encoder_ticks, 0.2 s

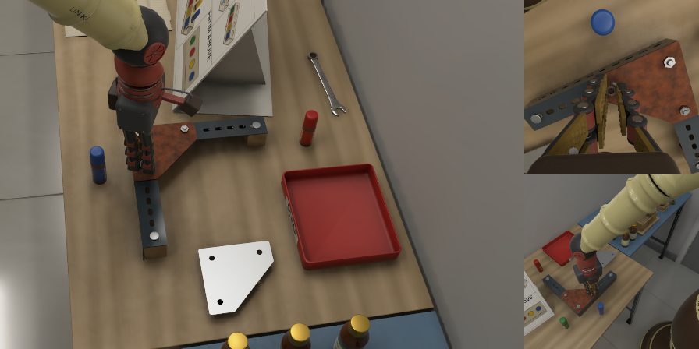R joints -51 21 26 95 0 38 -131, 389 441 81, 0 1 -100, -2 100 1, 11. Torso joints 198. Camera 634 -288 1079, -4 60 -80, 97 20 11
1471,2288,2341,3128,2052,2476,562,11,198

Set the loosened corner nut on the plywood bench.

1482,2253,2350,3162,2049,2468,841,0,198
